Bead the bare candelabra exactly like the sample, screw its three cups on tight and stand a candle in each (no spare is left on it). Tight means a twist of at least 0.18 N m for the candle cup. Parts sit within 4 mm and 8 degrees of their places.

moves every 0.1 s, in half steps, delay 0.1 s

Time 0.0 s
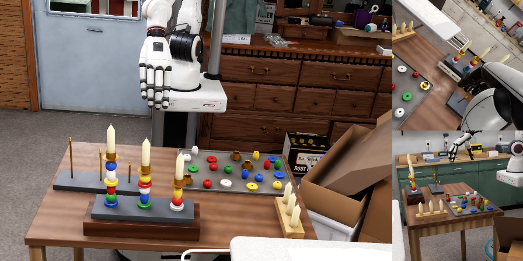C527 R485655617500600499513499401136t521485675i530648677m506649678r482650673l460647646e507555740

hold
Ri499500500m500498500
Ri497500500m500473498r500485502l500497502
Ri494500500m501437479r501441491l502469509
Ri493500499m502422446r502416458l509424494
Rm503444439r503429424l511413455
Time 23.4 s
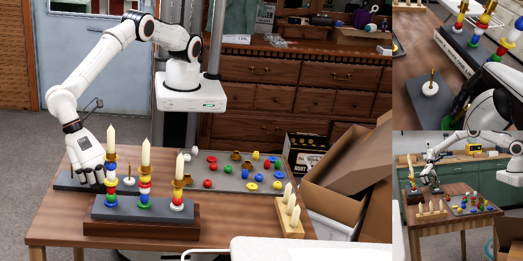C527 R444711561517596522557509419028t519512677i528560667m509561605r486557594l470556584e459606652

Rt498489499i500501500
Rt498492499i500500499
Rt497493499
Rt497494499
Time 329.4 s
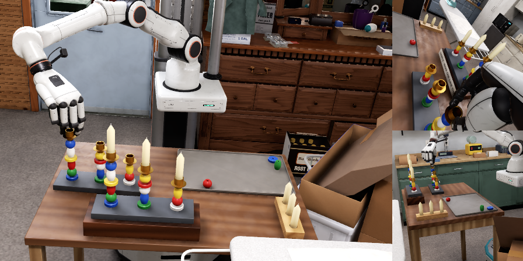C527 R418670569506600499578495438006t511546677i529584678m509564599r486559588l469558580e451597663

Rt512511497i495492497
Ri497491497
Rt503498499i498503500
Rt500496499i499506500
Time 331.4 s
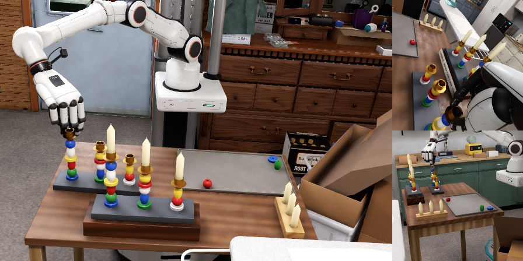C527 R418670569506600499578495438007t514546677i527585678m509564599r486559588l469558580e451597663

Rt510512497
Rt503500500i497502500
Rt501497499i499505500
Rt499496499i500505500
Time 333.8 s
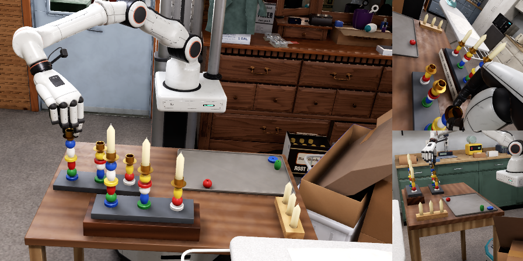C527 R418670568506600499578495438013t519542677i522590678m510564599r486559588l469558580e451597663

Rt491500499i509500500
Rt484505500i514495500
Rt484509500i515491500
Rt490510500i509491500
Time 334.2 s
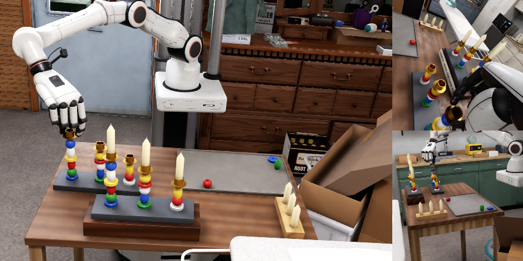C527 R418670568506600499578495438009t504545677i537587678m509564599r486559588l469558580e451597663

Rt500510499i501491499
Rt508511499i495490498
Rt510512499i493489497
Rt511507500i496494498
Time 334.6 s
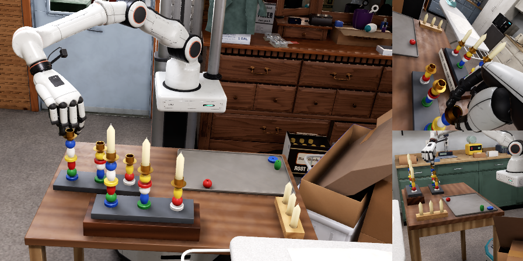C527 R417670569506600499578495438000t503553677i537578678m509564599r486559588l469558580e451597663

Ri496495498
Rt512506499i496496498
Rt513506498i494496497
Rt514507498i494495497
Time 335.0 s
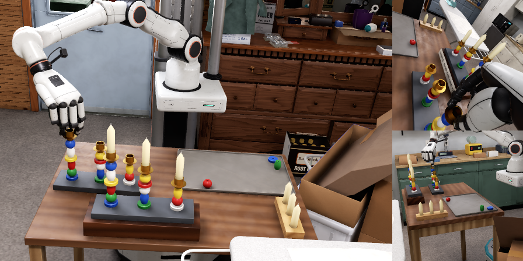C527 R417670569506600499578495438002t506549677i533581678m509564599r486559588l469558580e451597663

Rt514508497i493494497
Rt514510497i494493497
Rt512511497i494492497
Rt510512497
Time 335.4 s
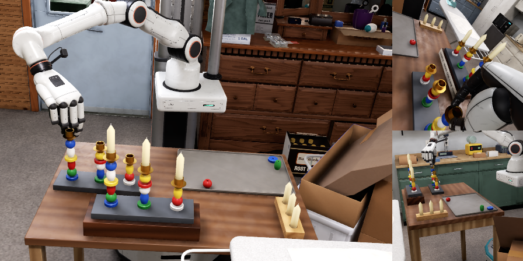C527 R418670569506600499578495438008t517545677i525586678m509564599r486559588l469558580e451597663

Rt503499499i498503500
Rt500496499i499505500
Ri501505500
Rt493498500i506502500
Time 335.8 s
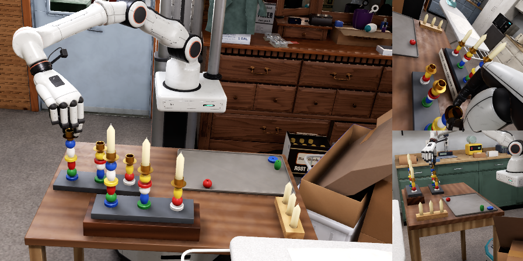C527 R418670568506600499578495438014t520542676i522591678m510564599r486559588l469558580e451597663

Rt486503500i512497500
Rt483508500i515493500
Rt488510500i512491500
Rt496510500i504491499
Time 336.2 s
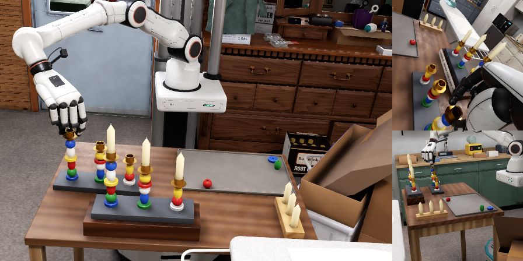C527 R418670568506600499578495438006t502548677i539585678m509564599r486559588l469558580e451597663

Rt505511499i498490498
Rt509512499i494489497
Rt511508499i495493498
Ri496495498
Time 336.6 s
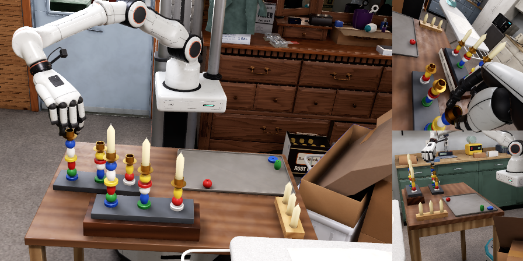C527 R417670569506600499578495438000t503553677i536578678m509564599r486559588l469558580e451597663

Rt511506499i495496498
Rt512507499i495496498
Rt513507498i494496497
Rt514508497i494495497
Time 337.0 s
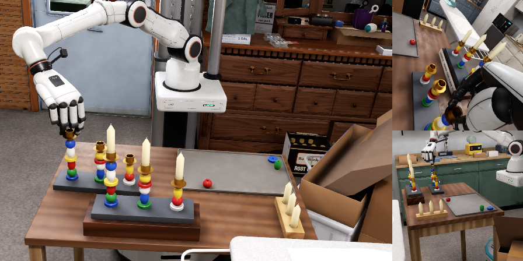C527 R418670569506600499578495438004t508548677i532582678m509564599r486559588l469558580e451597663

Rt513509497i493494497
Rt512511497i494492497
Rt510512497i496491497
Rt504500499i497502500
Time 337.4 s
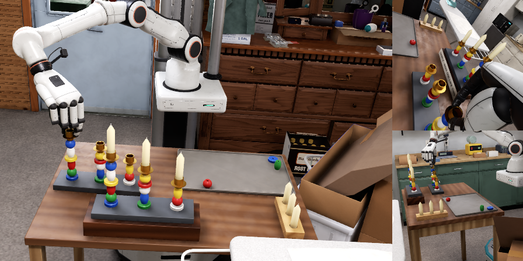C527 R418670569506600499578495438009t518545677i523586678m509564599r486559588l469558580e451597663

Rt502497499i499505500
Rt500496499i500505500
Rt496498500i504503500
Rt489501500i510499500
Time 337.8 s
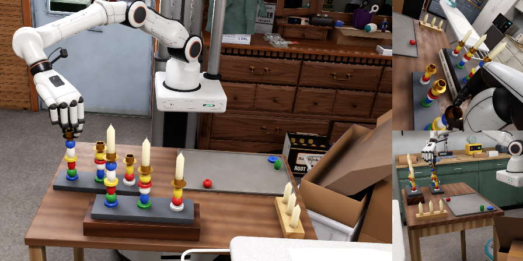C527 R418670568506600499578495438015t519541676i523591678m509564599r486559588l469558580e451597663

Rt484506500i515494500
Rt485510500i514492500
Rt492510500i507492500
Rt501510500i499491499
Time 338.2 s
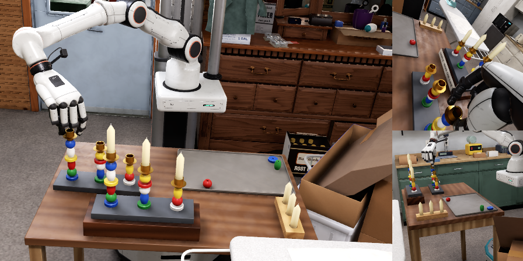C527 R418670568506600499578495438003t501550677i540584678m509564599r486559588l469558580e451597663

Rt508511499i494489497
Rt510511499i494489497
R504498502t511507499i496494498
Rt511506499i496495498
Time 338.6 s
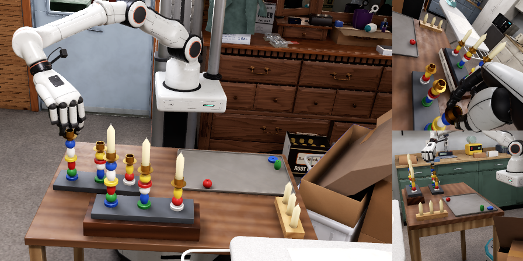C527 R417670569506600499578495438000t503552677i536579678m509564599r486559588l469558580e451597663

Rt512506499i495496498
Rt513507498i494496497
Rt514508498i494495497
Rt514509497i494494497
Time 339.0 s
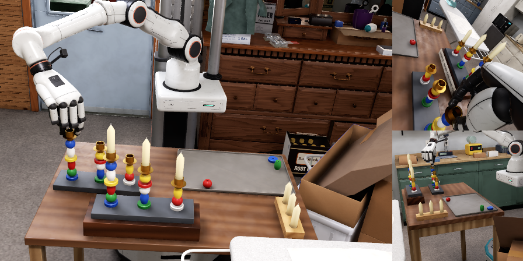C527 R418670569506600499578495438005t509547677i531583678m509564599r486559588l469558580e451597663

Rt513510497i494493497
Rt512511497i495492497
hold
Rt503498499i498503500
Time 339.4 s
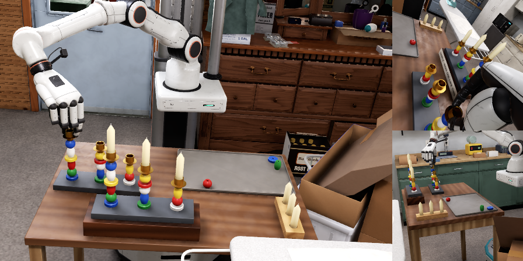C527 R418670568506600499578495438009t519545677i523587678m509564599r486559588l469558580e451597663

Rt500496499i499505500
Rt497496500i501505500
Rt491499500i507502500
Rt486504500i514497500
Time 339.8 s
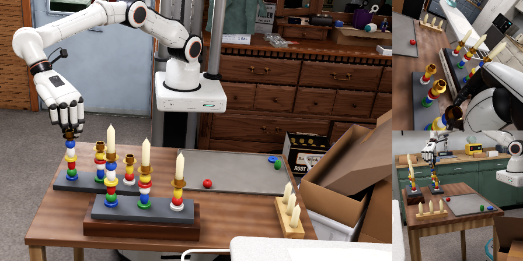C527 R418670568506600499578495438015t516541677i525591678m509564599r486559588l469558580e451597663

Rt484509500i515492500
Rt489510500i510491500
Rt498510500i502491499
Rt506511499i496490498
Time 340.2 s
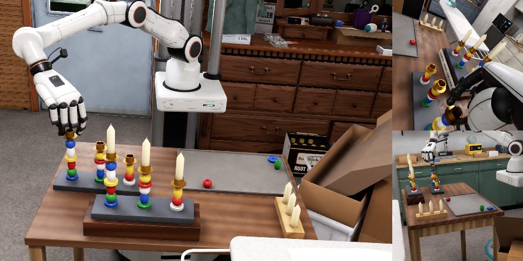C527 R418670568506600499578495438001t501551677i539582678m509564599r486559588l469558580e451597663

Rt510512499i494489497
Rt511507499i496494498
hold
Rt512506499i496495498
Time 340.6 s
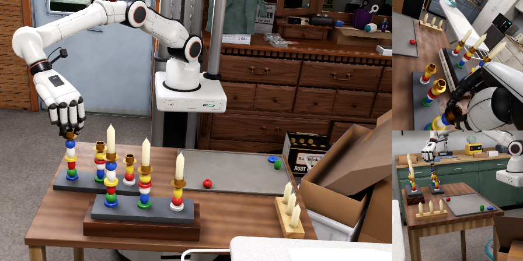C527 R417670568506600499578495438000t504552677i536579678m509564599r486559588l469558580e451597663

Rt512507499i494496498
Rt513507498i493496497
Rt514508497i493495497
Rt514509497i494493497
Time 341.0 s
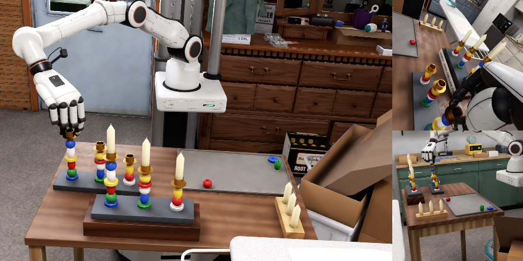C527 R418670569506600499578495438007t512546677i528585678m509564599r486559588l469558580e451597663

Rt513511497i495492497
Ri496491497
Rt504500499i497502500
Rt501497499i499505500
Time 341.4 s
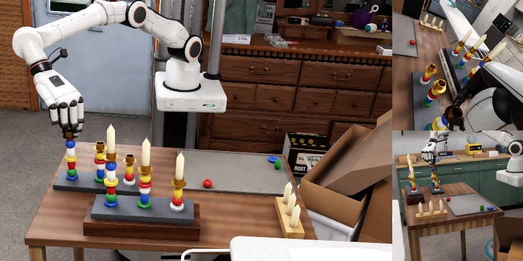C527 R418670569506600499578495438010t520544677i522588678m510564599r486559588l469558580e451597663

Rt499496499i500505500
Rt495498500i505503500
Rt488502500i511498500
Rt484507500i516493500
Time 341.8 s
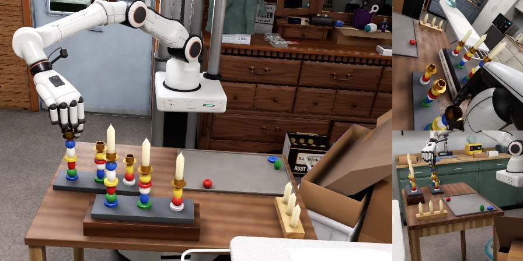C527 R418670568506600499578495438014t514542676i528591678m509564599r486559588l469558580e451597663

Rt485510500i513491500
Rt494510500i506491499
Rt503511499i498491498
Rt510511499i494489497
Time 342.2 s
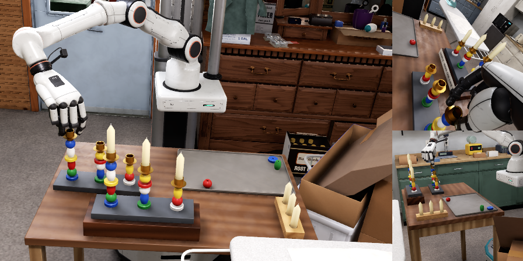C527 R417670569506600499578495438000t502553676i538579677m509564599r486559588l469558580e451597663

Rt511508500i494493499
Rt511506500i496495499
R504498502t511506499i496495498
Rt512507498i496495497
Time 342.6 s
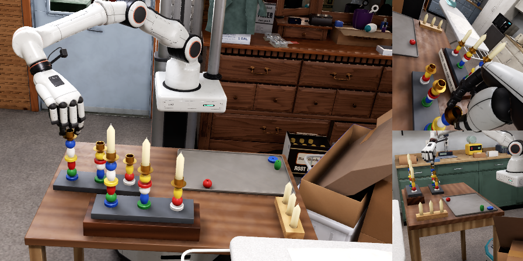C527 R417670569506600499578495438000t504551677i535580678m509564599r486559588l469558580e451597663

Rt513507498i494495497
Rt513508498i493495497
Rt514509497i493494497
Rt513510497i494493497
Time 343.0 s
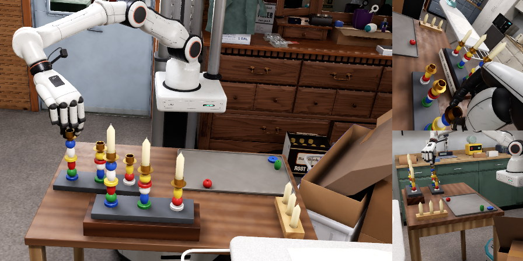C527 R418670569506600499578495438007t512546677i528585678m509564599r486559588l469558580e451597663

Rt512512496i496492497
Rt504500500i496502500
Rt501498499i498504500
Rt500496500i499505500
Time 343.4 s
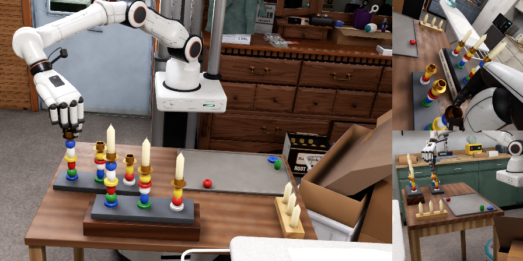C527 R418670569506600499578495438012t519543677i522589678m510564599r486559588l469558580e451597663

Rt497497500i503504500
Rt491500500i509500500
Rt485505500i515495500
Rt484510500i515491500
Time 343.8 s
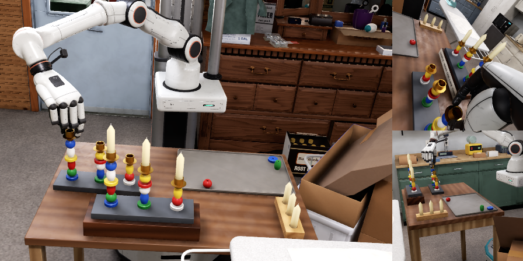C527 R418670569506600499578495438013t510543677i531590678m509564599r486559588l469558580e451597663

Rt491510500i509491500
Rt500510499i501491499
Rt508511499i495490498
Rt510511499i494489497
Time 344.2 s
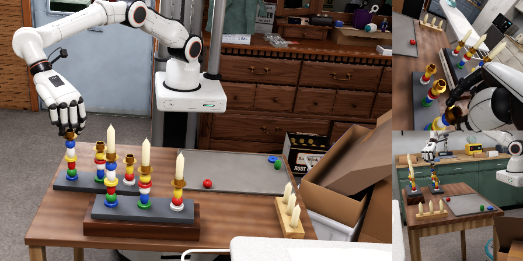C527 R417670569506600499578495438000t503553677i537578678m509564599r486559588l469558580e451597663

Rt510507500i495494498
Rt511506499i496495498
Rt512506499i495496498
Rt513507498i495496497
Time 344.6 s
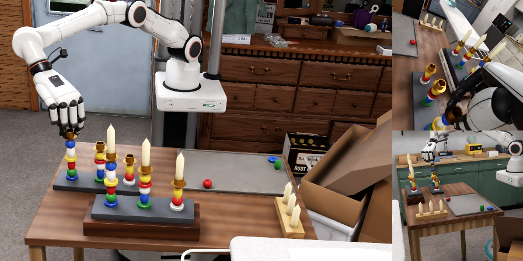C527 R418670569506600499578495438002t506549677i534581678m509564599r486559588l469558580e451597663

Rt513508498i493495497
Rt513509497i493495497
Rt513510497i493493497
Rt512511497i495492497
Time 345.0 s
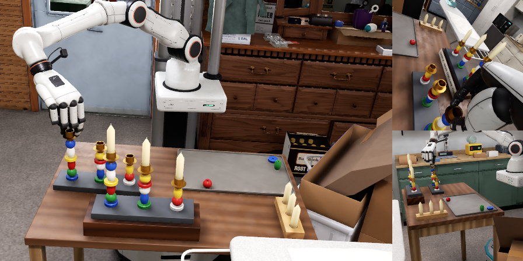C527 R418670569506600499578495438008t514546677i526586678m509564599r486559588l469558580e451597663

hold
Rt503499499i498502500
Rt500496499i499505500
Rt499496499i501505500
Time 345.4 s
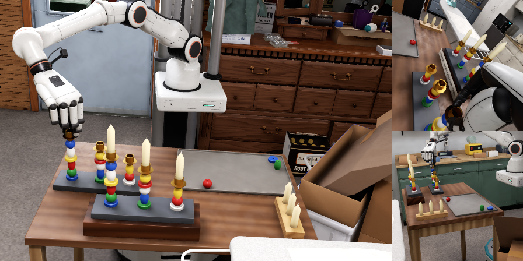C527 R418670569506600499578495438013t520543676i522589678m510564599r486559588l469558580e451597663

Rt493499500i506503500
Rt487503500i513498500
Rt483508500i515492500
Rt488510500i512490500
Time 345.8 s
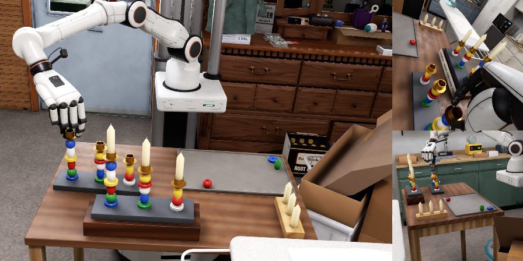C527 R418670568506600499578495438010t507544677i535589678m509564599r486559588l469558580e451597663

Rt496510500i504491499
Rt505511499i497490498
Rt509512499i493489497
R504498502t511508499i495493498
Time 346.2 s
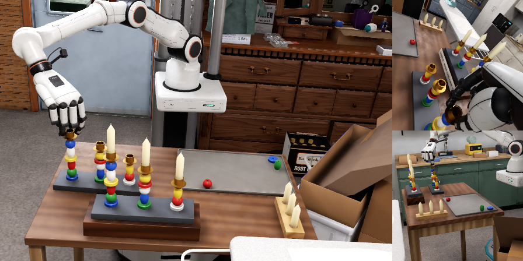C527 R417670569506600499578495438000t503553677i536578678m509564599r486559588l469558580e451597663

Ri496495498
Rt512506499i496496498
Rt512507498i495496497
Rt513507498i494496497
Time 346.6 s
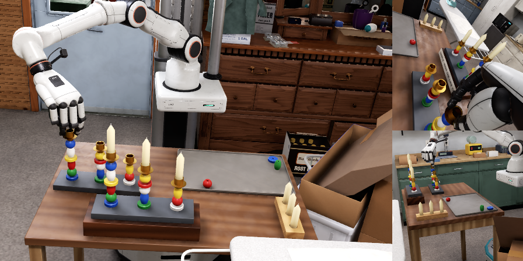C527 R418670569506600499578495438002t506549677i534581678m509564599r486559588l469558580e451597663

Rt513508497i493495497
Rt513509497i493494497
Rt512511497i494493497
Rt510512497
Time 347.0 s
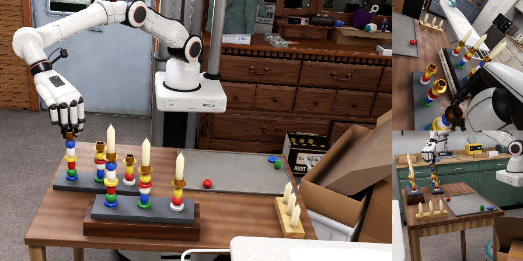C527 R418670569506600499578495438008t516545677i525586678m509564599r486559588l469558580e451597663

Rt504500499i497502500
Rt502497499i499504500
Rt500496499i499505500
Rt496498500i504503500
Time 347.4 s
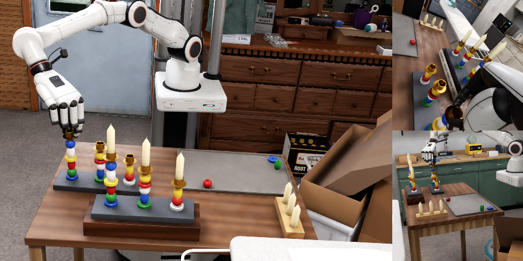C527 R418670568506600499578495438014t519542676i522591678m510564599r486559588l469558580e451597663

Rt489501500i510500500
Rt484506500i515494500
Rt485510500i514491500
Rt492510500i507491500
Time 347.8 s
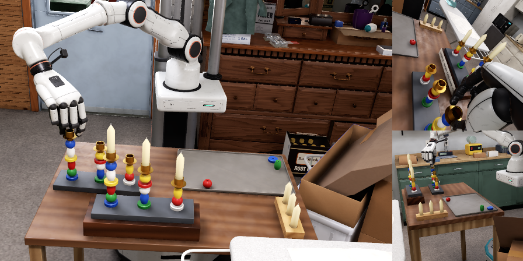C527 R418670568506600499578495438007t504546676i537586678m509564599r486559588l469558580e451597663

Rt502510500i500491499
Rt509511499i495489497
Rt510511499i494490497
Rt511507500i496495499
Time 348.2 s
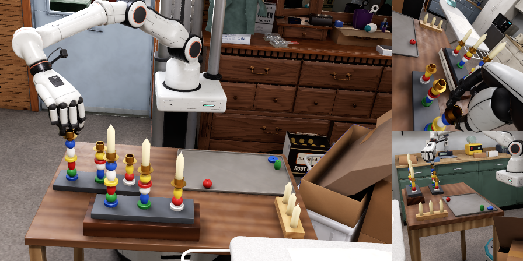C527 R417670569506600499578495438000t503553676i537578677m509564599r486559588l469558580e451597663

Rt511506499i496496498
Rt512506499i495496498
Rt513507498i494496497
Rt513508498i493495497
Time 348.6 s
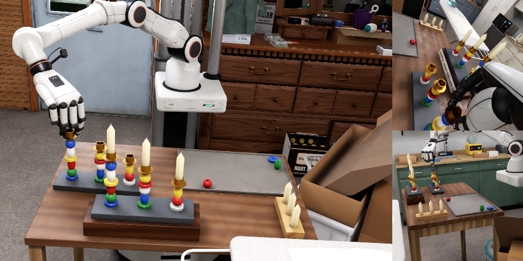C527 R418670569506600499578495438003t507549677i533582678m509564599r486559588l469558580e451597663

Rt514509497i494494497
Rt513510497i494493497
Rt512511496i495492497
hold
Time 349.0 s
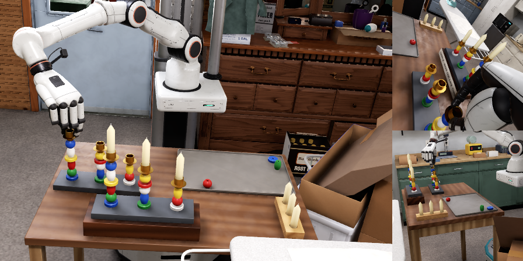C527 R418670569506600499578495438009t517545677i524586678m509564599r486559588l469558580e451597663

Rt502499499i498503500
Rt500496500i500506500
Rt497496500i501505500
Rt491499500i507502500
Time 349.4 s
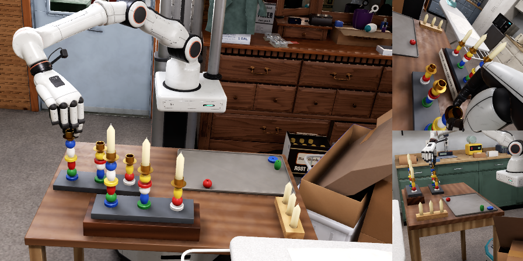C527 R418670569506600499578495438014t519542676i523591678m510564599r486559588l469558580e451597663

Rt485504500i513496500
Rt484509500i516492500
Rt489510500i510491500
Rt498510499i502491499
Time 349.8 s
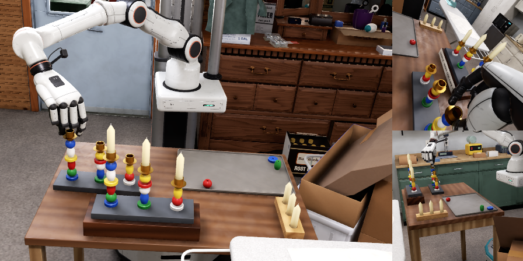C527 R418670569506600499578495438004t502548677i539584678m509564599r486559588l469558580e451597663

Rt506511499i496490498
Rt510512499i494489497
Rt511507500i496494499
Ri496495498
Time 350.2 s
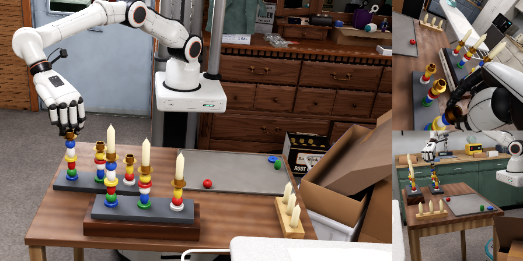C527 R417670569506600499578495438000t503552677i536578678m509564599r486559588l469558580e451597663

Rt512506499i496496498
Rt513507498i495496497
Rt514507498i494495497
Rt514508497i493495497
